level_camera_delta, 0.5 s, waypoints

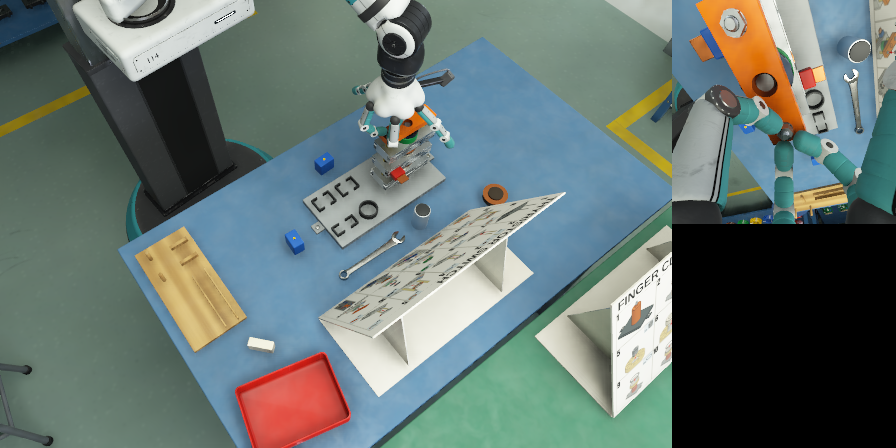R 107 829 674, 0 100 0, -61 0 -79, 17, tips 0 -16 133, 112 -36 129, 10 13 133, -9 13 133, -112 -37 130. Base. Camera 1025, 0 87 49, 100 0 0

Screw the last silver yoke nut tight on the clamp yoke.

R500500500500380500499t500500500i500500500m500501500r500501500l500500500 B500500500
